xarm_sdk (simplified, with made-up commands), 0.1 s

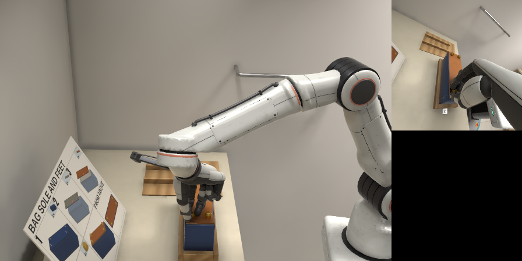R 568 104 141, 0 0 -100, -27 -96 0, 9, tips 23 53 176, 34 81 177, 8 85 177, -14 60 80, -31 60 73. Base. Camera 432 1058 862, 12 -89 -45, -99 -16 4
arm.set_servo_cartesian([568.0, 103.7, 140.6, -179.9, -0.2, -15.4])
arm.set_gripper_position(56)
arm.move_thumb(22.8, 53.1, 175.8)
arm.move_index(34.1, 81.3, 177.0)
arm.move_middle(8.2, 85.3, 176.7)
arm.move_ring(-14.1, 60.1, 79.8)
arm.move_little(-31.3, 59.8, 72.6)
base.move(0.0, 0.0, 0.0)

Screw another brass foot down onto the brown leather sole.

arm.set_servo_cartesian([566.8, 103.1, 141.6, -180.4, -0.5, 12.2])
arm.set_gripper_position(63)
arm.move_thumb(22.1, 53.3, 175.2)
arm.move_index(34.1, 81.6, 176.6)
arm.move_middle(8.2, 86.5, 176.6)
arm.move_ring(-14.3, 60.1, 79.5)
arm.move_little(-30.7, 59.7, 72.7)
base.move(-0.1, -0.1, 0.0)
